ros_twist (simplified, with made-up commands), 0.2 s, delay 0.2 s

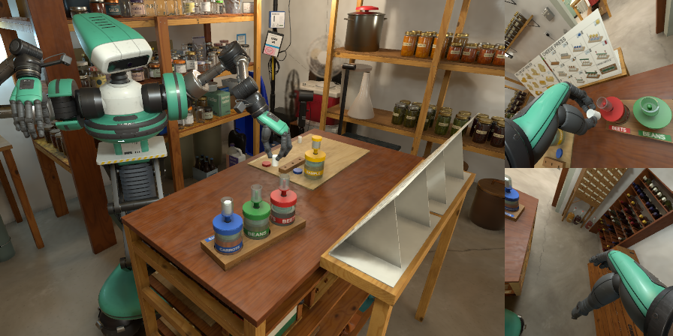R 376 -211 357, 0 0 -100, 100 0 0, 96, tips 15 -12 123, 21 106 124, 4 106 125, -13 107 122, -28 104 102. L 556 444 252, -1 -1 -100, -59 -81 1, 13, tips 15 -33 124, 24 -59 126, 6 -62 125, -11 -43 56, -22 -42 51. Base. Camera 1440 76 686, -85 28 -45, 31 95 0

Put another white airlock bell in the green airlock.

right_twist: {linear: {x: 0.000, y: 0.000, z: 0.000}, angular: {x: 0.00, y: 0.00, z: 0.00}}
right_gripper: {position: 0.096}
right_thumb: {thumb_x: 0.000, thumb_y: 0.000, thumb_z: 0.000}
right_index: {index_x: 0.000, index_y: 0.000, index_z: 0.000}
right_middle: {middle_x: 0.000, middle_y: 0.000, middle_z: 0.000}
right_ring: {ring_x: 0.000, ring_y: 0.000, ring_z: 0.000}
right_little: {little_x: 0.000, little_y: 0.000, little_z: 0.000}
left_twist: {linear: {x: 0.131, y: -0.165, z: -0.030}, angular: {x: -0.03, y: 0.02, z: -0.10}}
left_gripper: {position: 0.000}
left_thumb: {thumb_x: 0.000, thumb_y: 0.000, thumb_z: 0.000}
left_index: {index_x: 0.000, index_y: 0.000, index_z: 0.000}
left_middle: {middle_x: 0.000, middle_y: 0.000, middle_z: 0.000}
left_ring: {ring_x: 0.000, ring_y: 0.000, ring_z: 0.000}
left_little: {little_x: 0.000, little_y: 0.000, little_z: 0.000}
cmd_vel: {linear: {x: 0.000, y: 0.000}, angular: {z: 0.00}}
